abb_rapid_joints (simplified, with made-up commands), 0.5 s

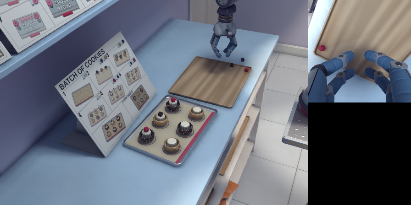R joints 13 16 119 1 44 -47, 730 -98 972, 1 1 -100, 84 55 1, 18, tips 18 -17 147, 18 17 147, -18 17 147, -18 -17 147. Torso joints 385. Camera 328 1240 1743, 39 -69 -60, -88 -46 -5
MoveAbsJ [12.9,15.8,119.4,0.8,44.2,-46.6], v10, fine, tool0;
g_MoveTo 17.5;
Set_thumb [18.4,-16.9,146.7];
Set_index [18.4,16.7,146.8];
Set_middle [-18.4,16.9,146.8];
Set_ring [-18.4,-16.8,146.6];
Set_torso [384.7];

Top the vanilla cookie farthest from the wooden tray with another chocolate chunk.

MoveAbsJ [28.2,17.7,118.5,-0.1,43.6,-60.8], v300, fine, tool0;
g_MoveTo 17.3;
Set_thumb [18.4,-17.2,146.4];
Set_index [18.4,16.4,146.6];
Set_middle [-18.4,16.5,146.3];
Set_ring [-18.4,-17.1,146.8];
